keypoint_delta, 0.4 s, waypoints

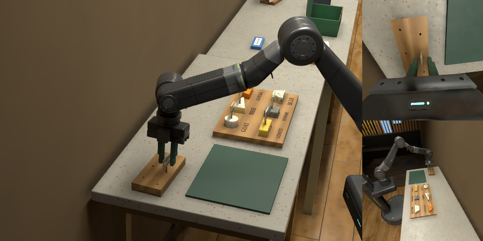R -14 924 1469, -2 100 -4, 93 0 -37, 24. Base. Camera 991, 1 48 88, 100 -3 0

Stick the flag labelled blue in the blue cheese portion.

R500500500522500491478500509 B500500500
